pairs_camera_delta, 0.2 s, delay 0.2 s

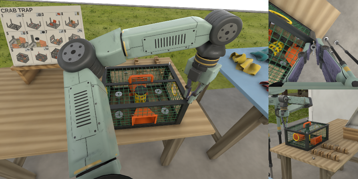R 213 23 490, 0 72 69, 63 54 -56, 13. Base. Head -24 44. Camera 551, 0 -72 -69

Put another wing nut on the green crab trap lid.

position x=+0 y=+3 z=+3 rotation rx=+0.0 ry=+0.3 rz=+0.3 grip=-13 | head pan=-0.1 tilt=+0.0
